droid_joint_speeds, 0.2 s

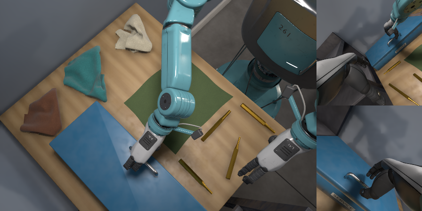R joints 105 11 -102 56 -118 53 -122, 733 -89 1002, 17 0 -98, 98 0 17, 42, tips 15 20 124, 21 76 125, 4 77 125. L joints 125 36 -99 107 77 -78 73, 537 128 1103, 0 0 -100, -100 0 0, 96, tips 15 12 123, 21 -106 124, 4 -106 125. Torso joints 275. Base. Camera 764 -6 1773, -21 -20 -96, -70 72 1

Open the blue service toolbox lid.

[-0.12, -0.05, -0.03, -0.12, -0.06, -0.12, 0.02, 0.63, -0.004, -0.043, 0.009, 0.000, 0.014, 0.004, 0.000, 0.003, 0.005, 0.00, 0.00, 0.00, 0.00, 0.00, 0.00, 0.00, 0.00, 0.000, 0.000, 0.000, 0.000, 0.000, 0.000, 0.000, 0.000, 0.000, 0.000, 0.000, 0.000, 0.00]
